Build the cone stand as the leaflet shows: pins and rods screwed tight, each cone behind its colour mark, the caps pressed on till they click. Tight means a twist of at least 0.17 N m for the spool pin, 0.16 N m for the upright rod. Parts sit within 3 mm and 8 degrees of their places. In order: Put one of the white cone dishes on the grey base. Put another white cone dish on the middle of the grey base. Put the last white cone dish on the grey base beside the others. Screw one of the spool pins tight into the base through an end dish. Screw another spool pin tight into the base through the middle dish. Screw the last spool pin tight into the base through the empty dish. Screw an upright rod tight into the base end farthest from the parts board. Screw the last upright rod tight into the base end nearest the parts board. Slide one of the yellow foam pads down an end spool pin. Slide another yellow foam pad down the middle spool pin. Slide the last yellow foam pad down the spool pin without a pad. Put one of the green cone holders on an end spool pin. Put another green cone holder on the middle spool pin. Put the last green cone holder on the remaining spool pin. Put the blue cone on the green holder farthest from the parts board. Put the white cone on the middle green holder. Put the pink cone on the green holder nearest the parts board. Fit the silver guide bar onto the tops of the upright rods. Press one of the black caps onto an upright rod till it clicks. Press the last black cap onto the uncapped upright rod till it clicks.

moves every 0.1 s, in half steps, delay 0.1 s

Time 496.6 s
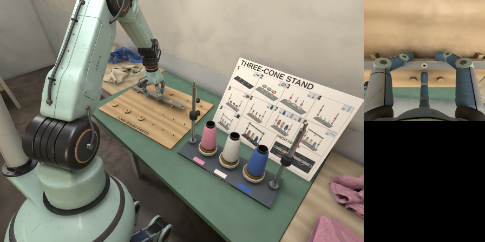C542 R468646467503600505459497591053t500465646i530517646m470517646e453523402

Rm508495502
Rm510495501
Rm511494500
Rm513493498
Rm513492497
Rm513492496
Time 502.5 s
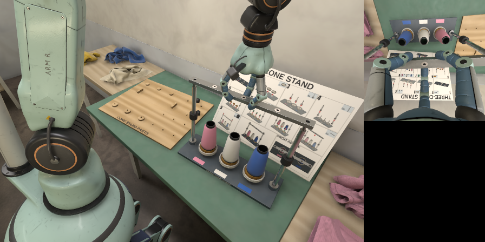C542 R542579366503600505467496594043t500465647i532516647m486509648e456496351

R500508500
R500508500
R500510500
R500510500
R500508500
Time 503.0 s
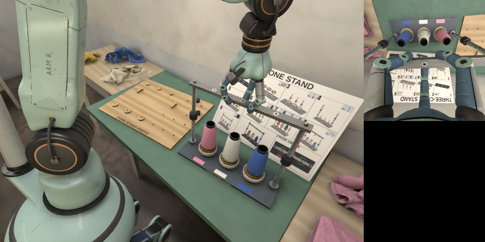C542 R542582366503600505467496594043t500465647i532516647m486509648e457496351

R500508500
R500506500
hold
R500498500
hold
R500500500
hold
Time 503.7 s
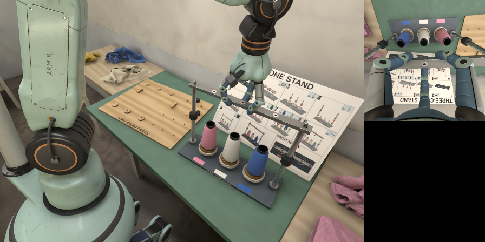C542 R542583366503600505467496594043t500465646i532516647m486509648e457496351

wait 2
Rt500501500i498501500m506496498
Rt500501500i499500500m501500500
Rt500498500i502501500m498501500
Rt500496500i504503500m497502499
Rt500490500i508506500m489506499
Rt500490500i506506500m479511499
Rt500496500i501503500m483509499
Rt500504500i496499500m490505499
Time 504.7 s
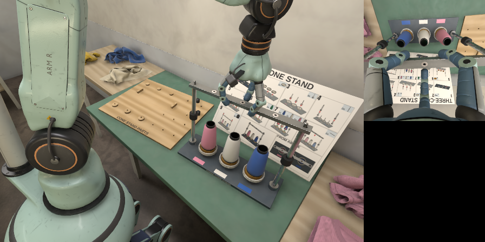C542 R542583366503600505467496594062t500456647i539520647m475515648e457496351

Rt500506500
hold
R500498500m501500500
Ri498500499m501500500
R500492500i498500499
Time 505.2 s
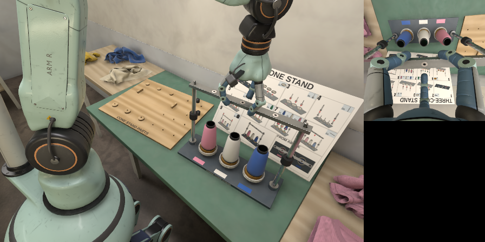C542 R542583366503600505467496594065t500460647i536520647m465520647e457496351

R500480500i498500499
R500468500i498501500
R500464500
R500472500i500500501
R500486500i501500500
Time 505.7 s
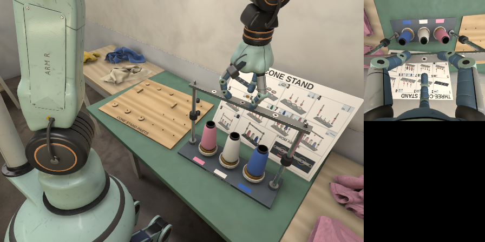C542 R542576366503600505467496594063t500460647i533520646m466520647e456496351

hold
hold
R500478502t500505500i496497500m504497500
R500462508t500512500i490494500m510494500
R501484537t500512500i490494500m510494500
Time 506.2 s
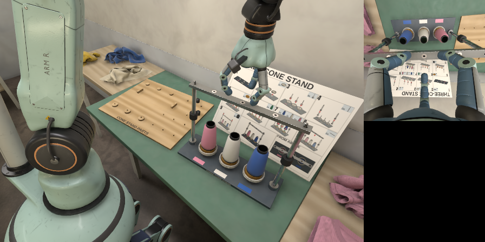C542 R542573366503600505467496594061t500461647i534520646m467519647e455495351

R504520569t500502500i499499500m502499500
R503544587498498501500t500509497i489493496m512493496
R498554594t500504500i496498500m504498500
R486558593t500511496i487493495m513493495
R476558591500498500500t500499501i501501501m498501501
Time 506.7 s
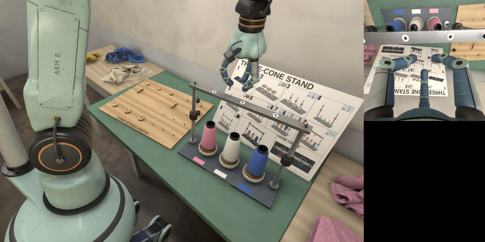C542 R542580386502600503466498594031t500476646i521512645m480512645e461498356

R468556589t500508497i490494496m510494496
R464558590500498502500t500496502i505503503m495503503
R460556589
R456556586498498501500
R456558580
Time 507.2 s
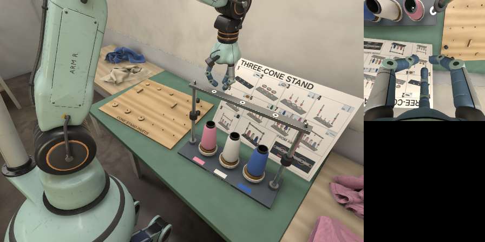C542 R533595411501600502464499593030t500476646i520512646m480512646e464502365

R457562576
R461568569
R464574563500498502500
R471582553
R477586544
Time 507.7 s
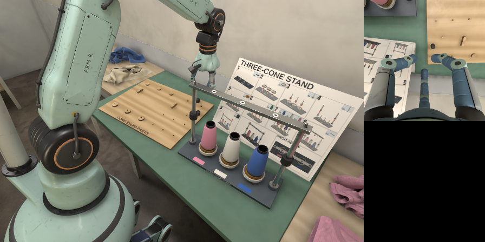C542 R522614430500600500463501593034t500475646i522513647m479512647e468509377

R484590531
R489588522
R493576511
R497562505
R500534502
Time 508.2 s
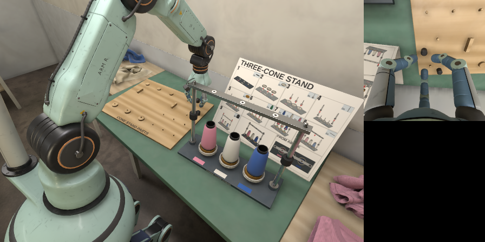C542 R519635436500600500463500593034t500475646i522513647m479512647e473517385

R500514500500500500500
R500504498
R500502500
R500502500
hold
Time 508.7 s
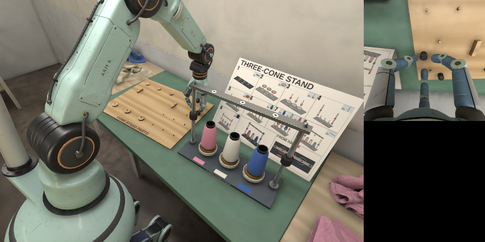C542 R519640436500600500463500593034t500475646i522513647m479512647e475520387

hold
hold
R500516498
R501530496
R501534496
R500528498
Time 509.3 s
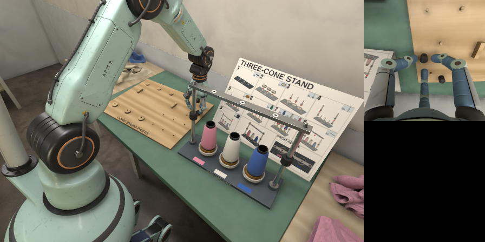C542 R519643436500600500463500593034t500475646i522513647m479512647e476521388

R500518500
hold
hold
hold
Rt500504500i496498500m504497500
hold
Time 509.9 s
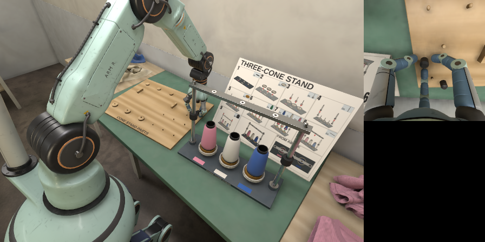C542 R519647435500600500463500593034t500475646i522513647m479512647e477523389

Rt500504500i496497500m505497500
Rt500504500i496497500m505497500
Rt500504500i496497500m505497500
Rt500504500i495498500m505497500
Rt500504500i495498500m503499500
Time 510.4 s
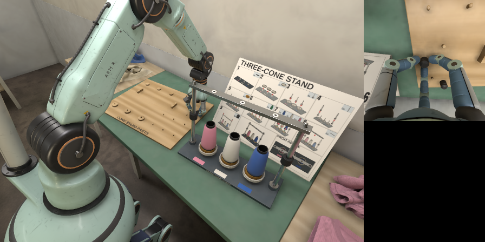C542 R519647436500600500463500593019t500482646i515509647m485508647e477523389

Rt500501500i499500500m502499499
Rt500508496i489493494m513493493
Rt500515492i480488487m521488486
Rt500515492i479488486m522487486
Rm521488486
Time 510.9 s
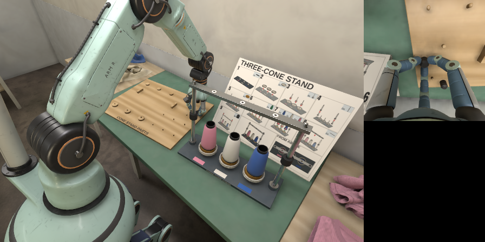C542 R519647436500600500463500593014t500484646i514507647m487507647e477523389

hold
Rm521489487
hold
R500486498
R502464499
R511440488500498500500
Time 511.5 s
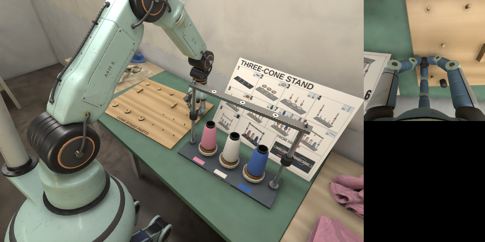C542 R519644435500600500463500593014t500485646i513507646m488507646e476521388

R527422472500494500500
R547416458500492500500
R558426446500490500500t500515492i479488486m522489486
R564436439500488500500t500518490i476487483m524487483
R568444438498488500500t500520489i473486481m527486481
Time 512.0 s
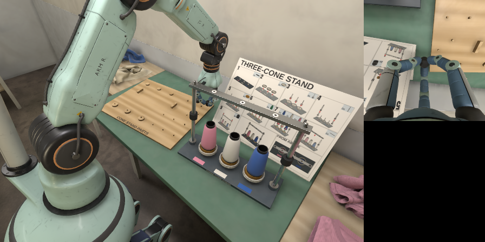C542 R530625425500600501457500590014t500485646i513507646m488507646e474514379

R571448435498488500500t500521488i472485479m528485479
R572448433498488500500
R570448433500488500500t500518490i475486483m525487483
R572448433500488500500t500519489i474485481m527486481
R569448435498488500500t500520488i472484479m528485479
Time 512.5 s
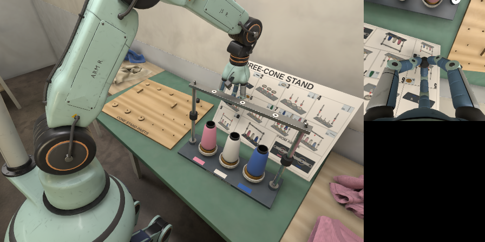C542 R551609405500600501446499584013t500485645i513507646m488507646e480511368

R567448434498488500500
R564448431498488500500
R563448427500488498500
R560448424500488498500
R556446421498488500500t500517490i475486482m525487482
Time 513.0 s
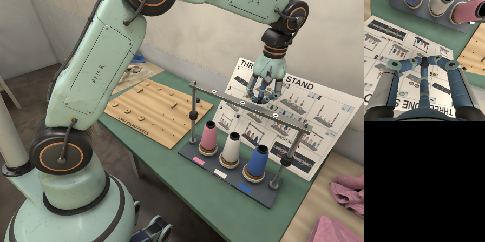C542 R568595386500600501436500577013t500485645i513507646m488507646e486513361

R548448419498486500500t500519489i473485480m527486481
R540448413500486500500t500520489i472485479m528485480
R526448410500486500500
R511452406498486500500t500518490i474486481m525487482
R497456403498488500500t500516491i476487483m524488484
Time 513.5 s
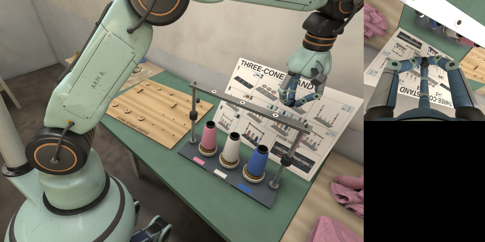C542 R577581362500600500427500568013t500485645i513507646m488507646e490513352

R484460404500488500500t500514492i478488485m522489486
R480468413500488500500t500513493i479489486m521490487
R484484430498492500500
R491496459498496500500t500516491i477488484m523489485
R498502483t500514493i479489487m520490488
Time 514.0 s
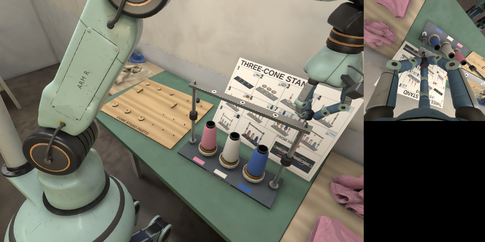C542 R574574341500600500421500562014t500485645i513507646m488507646e486509345

hold
R500504500
hold
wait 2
R500502502
R500506502498500501500
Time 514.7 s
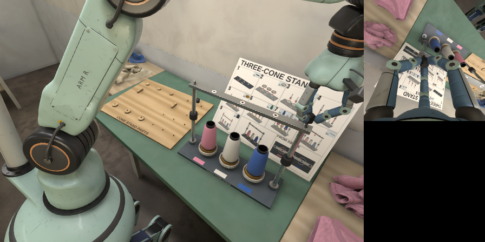C542 R573575341500600500421500562014t500485645i513507646m488507646e486509345

R500510500497500503500
R500510500
R500510500
R500510500
R500510500
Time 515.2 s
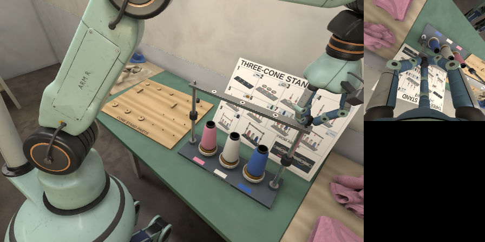C542 R573577341499600499421500562014t500485645i513507646m488507646e487509345

R500510500
R500510500
R500510500
R500508500
Rt500516491i477488484m523489485
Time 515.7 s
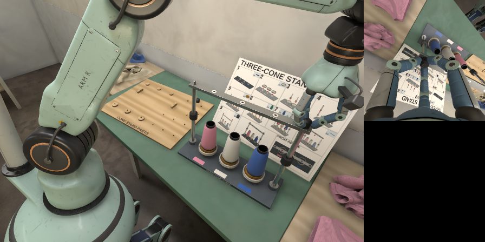C542 R573579341499600499421500562014t500485645i513507646m488507646e487510345

Rt500518490i474486482m526487483
Rt500520488i472485479m528486480
hold
Rt500510495i485492491m515493492
R500502502t500499500i499500500m500500501
Rt500498500i502501500m498501500
R500502500t500496500i503502500m497502500
Rt500493500i506504500m492505499
R500500500t500491501i507505500m491506500
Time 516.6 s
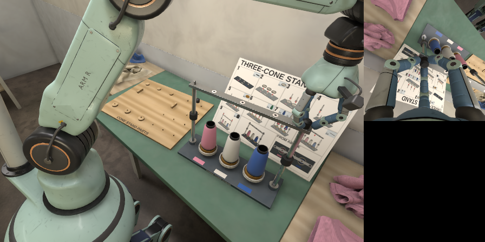C542 R573579341499600499421500562019t500482645i516508646m486508646e487510345

R500486502t500496501i505504500m494504500
R500466502t500499501
R497466520500502500500
R495488554500508500500
R496510583500514500500
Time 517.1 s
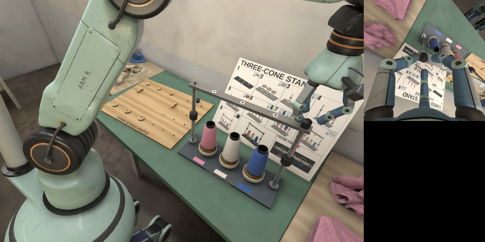C542 R573574343499600499422500562034t500475647i522513646m478513646e487509345

R495524598500516500500
R490532602500518500500
R483534603502518500500
R477534602502518499500
R470536600500518498500
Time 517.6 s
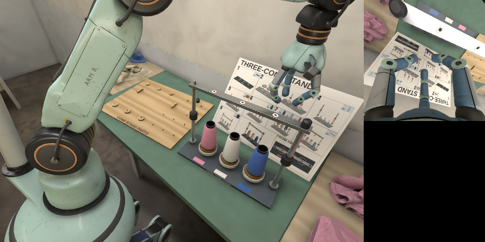C542 R571580368499600499432500573034t500475647i522513646m478513646e486511355

R460536595500518500500
R455536592502518500500
R450534589502518500500
R446534586502518500500
R446536588502516500500
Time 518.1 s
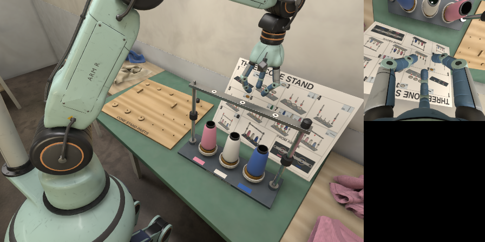C542 R559591396499600499447501585034t500475647i522513646m478513646e480510365

R445536590502516500500
R448536586502518500500
R446536588500518500500
R446536586500518500500
R446536586502518500500
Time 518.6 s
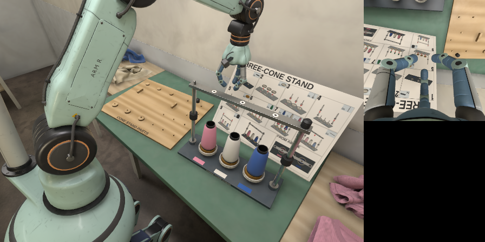C542 R545600418500600499460501592034t500475647i522513646m478513646e476511372

R446538588502516500500
R446540586502516500500
R449546582502516500500
R452550577502516500500
R458556570502514500500
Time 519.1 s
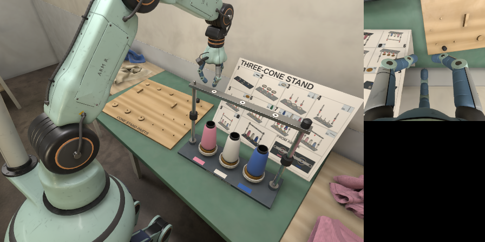C542 R530612444500600499476501597034t500475647i522513646m478513646e474518386

R460564564502512500500
R466572554502510499500
R476578541500508500500
R483576529500506500500
R492566517
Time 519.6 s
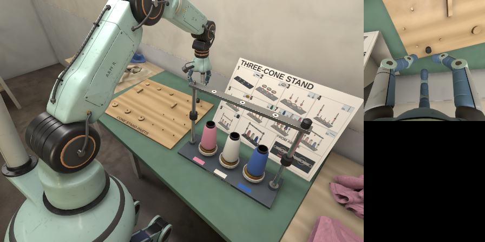C542 R521632459500600499486501599034t500475647i522513646m478513646e476529397

R497546505
R498524500
R500508500
R500502500
hold
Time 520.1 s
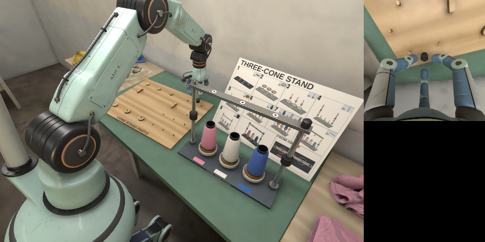C542 R520640460500600500487500599034t500475647i522513646m478513646e476532399

hold
hold
R502516500
R503532503500502500500
R503536503
R500532502
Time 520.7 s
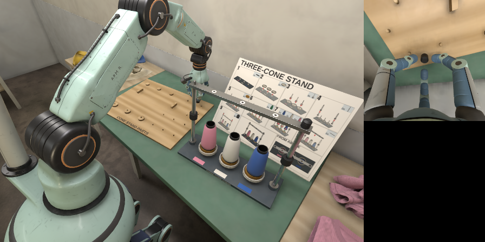C542 R520644460500600500488500599034t500475647i522513646m478513646e478535400

R498518500
hold
hold
hold
Rt500505500i497498500m504498500
hold
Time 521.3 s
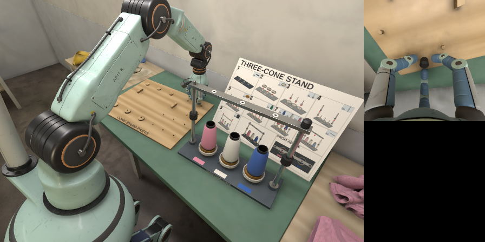C542 R520648460500600500488500599034t500476647i522513646m478513646e478536401

Rt500505500i497498500m504498500
Rt500505500i496498500m504498500
Rt500505500m504498500
Rt500505500i496498500m504498500
Rt500505500i496498500m504498500
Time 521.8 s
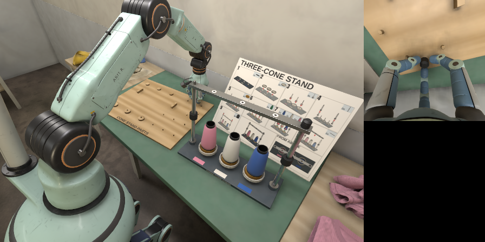C542 R520648460500600500488500599021t500483647i517510646m484510646e478536401

Rt500505500i496498500m504497500
Rt500505497i495497497m505497497
Rt500513493i484490491m516490490
Rt500520487i475485482m525485481
Rt500522486i473484480m527484480
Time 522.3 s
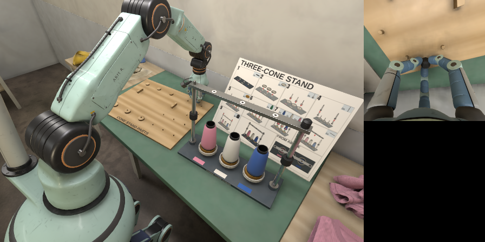C542 R520648460500600500488500599015t500487646i515509646m487508646e478536401

Rt500521487m526485481
Ri474485481
hold
hold
R502478499
R503456497
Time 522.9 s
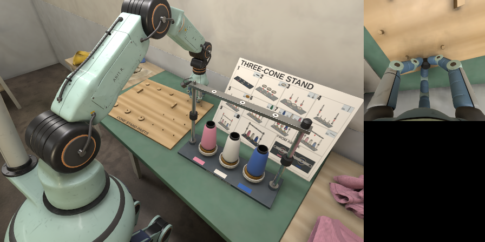C542 R520647460500600500488500599012t500489645i514508645m487508645e478535400

R508438485500502500500
R513430470
R522428454500504500500
R529430439500506500500
R527428430500508500500t500520488i473486482
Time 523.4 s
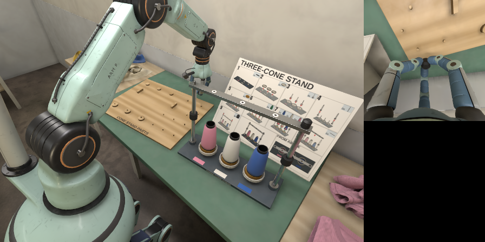C542 R523632454500600500490500599012t500489645i514508645m487508645e476526394

R518428424500508502500
R506428423498508501500
R496426425498508500500
R483424426498508500500
R477426426498508501500
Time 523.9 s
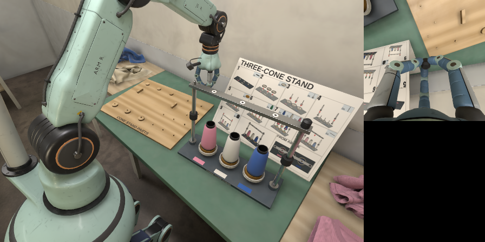C542 R526610432500600501498499600012t500489645i514508645m487507645e468508375

R474426428498508501500
R472426427498508500500
R472426427498508500500
R472424429500508502500m527486481
R472424427500508502500
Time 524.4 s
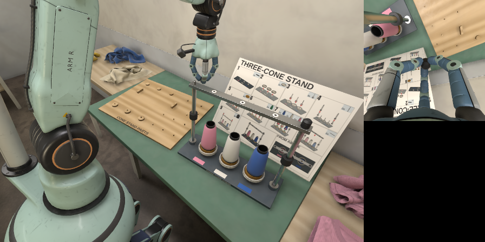C542 R519589412501600501506499600012t500489645i514508645m487507645e453497358

R472426427498508501500
R470430427498508501500
R472440427498506501500
R478478445498504501500
R488514466498504501500
